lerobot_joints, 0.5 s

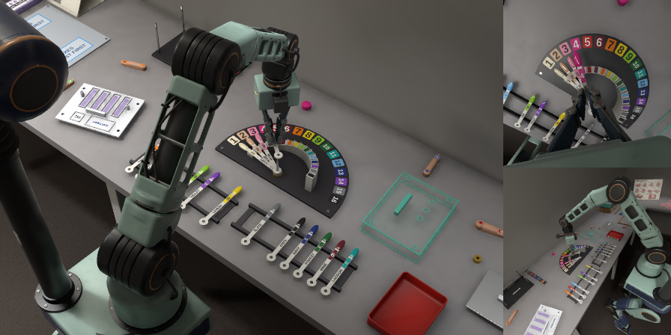R joints -12 36 5 91 -3 53 -37, 548 144 95, 0 0 -100, 82 -58 -1, 9. Torso joints 309. Base. Camera -277 -563 1238, 47 45 -76, 69 -72 0
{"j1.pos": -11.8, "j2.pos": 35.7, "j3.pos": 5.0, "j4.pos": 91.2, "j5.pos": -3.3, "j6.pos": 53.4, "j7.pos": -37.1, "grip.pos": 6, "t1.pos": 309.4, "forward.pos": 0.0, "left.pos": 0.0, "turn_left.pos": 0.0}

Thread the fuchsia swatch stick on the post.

{"j1.pos": -12.9, "j2.pos": 38.6, "j3.pos": 3.3, "j4.pos": 92.5, "j5.pos": -2.4, "j6.pos": 49.0, "j7.pos": -37.8, "grip.pos": 0, "t1.pos": 310.3, "forward.pos": 0.0, "left.pos": 0.1, "turn_left.pos": 0.0}
